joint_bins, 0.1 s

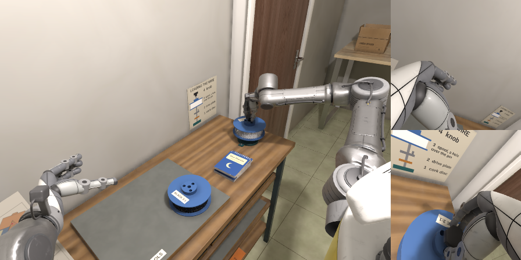R joints 95 119 -106 108 68 -61 71, 465 -738 1001, 0 1 -100, 59 -80 -1, 36, tips 14 25 134, 26 76 135, 7 77 135, -11 46 60. L joints 64 50 -25 92 -83 49 -115, 645 35 1234, -13 -96 -26, -99 13 0, 104, tips 9 10 133, 25 -112 135, 7 -113 135, -11 -113 131. Torso joints 623. Base. Camera 244 308 1599, 38 -75 -54, -91 -42 -4

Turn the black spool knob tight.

126 118 131 124 131 101 164 52 128 128 128 128 128 128 128 128 128 128 128 128 128 128 128 128 128 128 128 255 128 128 128 128 128 128 128 128 128 128 128 128 128 128 128 128
